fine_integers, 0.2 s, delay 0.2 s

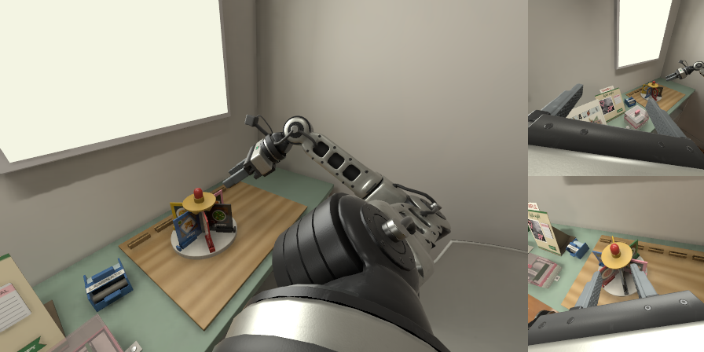R 308 -499 218, 77 19 -61, 25 -97 0, 50. L 304 240 439, 60 -79 -11, -79 -57 -22, 110. Base. Head -70 28. Camera 70 -86 473, 29 -83 -47, -94 -33 0
30828,-49904,21752,-27034,-3423,-13351,4998,30365,24000,43870,17233,-11110,17276,11000,0,0,0,-12294,4942

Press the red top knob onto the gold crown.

done
